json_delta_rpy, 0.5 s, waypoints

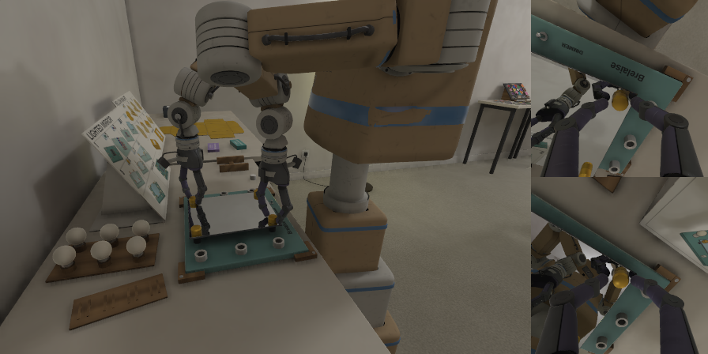R 438 -38 64, 0 0 -100, 64 -77 0, 30, tips 0 -24 146, 0 23 147. L 225 80 64, 0 0 -100, -58 82 0, 30, tips 0 24 146, 0 -23 147. Base. Camera 309 679 425, -10 -91 -39, -99 10 1

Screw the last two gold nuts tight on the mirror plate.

{"right": {"position": {"x": 0.3, "y": -0.7, "z": -0.1}, "rotation": {"roll": 0.0, "pitch": 0.0, "yaw": 2.4}, "grip": 0.16, "thumb": {"thumb_x": 0.0, "thumb_y": 5.0, "thumb_z": 0.0}, "index": {"index_x": 0.0, "index_y": -6.0, "index_z": 0.0}}, "left": {"position": {"x": -0.2, "y": 0.8, "z": -0.2}, "rotation": {"roll": 0.0, "pitch": 0.0, "yaw": 2.8}, "grip": 0.15, "thumb": {"thumb_x": 0.0, "thumb_y": -6.0, "thumb_z": 0.0}, "index": {"index_x": 0.0, "index_y": 5.0, "index_z": 0.0}}}
